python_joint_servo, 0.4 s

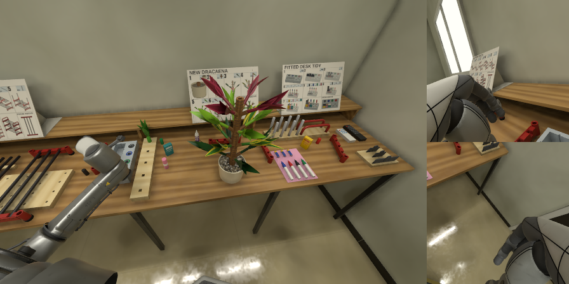R joints 89 123 -89 126 -84 85 -106, 319 -450 359, -33 33 -88, 50 -74 -46, 14, tips 15 29 134, 17 72 136, 7 47 80, -11 43 71. L joints -4 43 -3 115 -23 -87 100, 506 617 206, 46 37 -81, -7 -89 -45, 39, tips 14 -23 134, 25 -78 136, 7 -79 136, -11 -44 71. Torso joints 747. Base. Camera 133 21 711, 71 16 -69, 22 -98 0
right.servo_j([1.549, 2.143, -1.555, 2.203, -1.467, 1.485, -1.848])
right.gripper.move(0.014)
right.move_thumb(0.015, 0.029, 0.134)
right.move_index(0.017, 0.072, 0.136)
right.move_middle(0.007, 0.047, 0.080)
right.move_ring(-0.011, 0.043, 0.071)
left.servo_j([-0.076, 0.756, -0.057, 2.004, -0.399, -1.516, 1.753])
left.gripper.move(0.039)
left.move_thumb(0.014, -0.023, 0.134)
left.move_index(0.025, -0.078, 0.136)
left.move_middle(0.007, -0.079, 0.136)
left.move_ring(-0.011, -0.044, 0.071)
torso.move(0.747)
base.move(0.000, 0.000, 0.000)

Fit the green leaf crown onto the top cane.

right.servo_j([1.548, 2.149, -1.558, 2.202, -1.467, 1.481, -1.856])
right.move_thumb(0.015, 0.030, 0.134)
left.servo_j([-0.078, 0.756, -0.057, 2.011, -0.402, -1.520, 1.753])
left.move_thumb(0.014, -0.024, 0.134)
left.move_middle(0.007, -0.078, 0.135)
left.move_ring(-0.011, -0.043, 0.070)
base.move(0.010, 0.031, -0.047)
